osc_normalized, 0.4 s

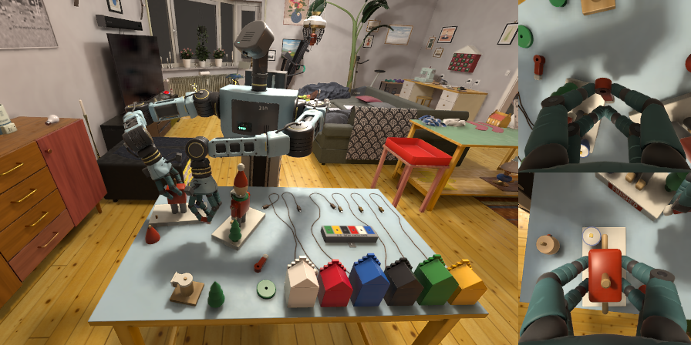R 405 -222 119, -13 38 -91, 93 37 2, 33, tips 18 -24 130, 19 25 131, -19 25 131, -19 -24 131. L 490 -64 109, 21 15 -97, -6 -98 -17, 15, tips 19 13 129, 19 -18 130, -19 -5 130, -19 5 130. Base. Camera 1032 203 607, -86 -16 -49, -21 98 5

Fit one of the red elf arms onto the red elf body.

[0.000, 0.000, 0.000, 0.000, 0.000, 0.000, 0.67, 0.000, 0.000, 0.000, 0.000, 0.000, 0.000, 0.000, 0.000, 0.000, 0.000, 0.000, 0.000, -0.202, -0.120, 0.000, -0.070, -0.353, -0.626, 1.00, 0.001, 0.006, 0.006, 0.000, 0.006, -0.006, 0.000, 0.000, 0.000, 0.000, 0.000, 0.000, 0.000, 0.000, 0.000]
